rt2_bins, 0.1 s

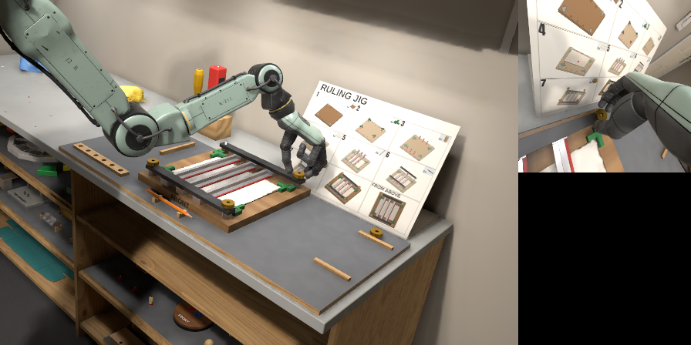R 719 -251 845, -2 1 -100, 64 -76 -2, 29, tips 20 32 148, 31 80 150, 8 81 150, -13 51 68. Base. Camera -349 -937 1406, 72 55 -42, 64 -76 12

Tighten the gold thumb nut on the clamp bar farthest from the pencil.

0 128 128 128 128 127 155 188 128 128 128 128 128 128 128 128 128 128 127 130 128 128 128
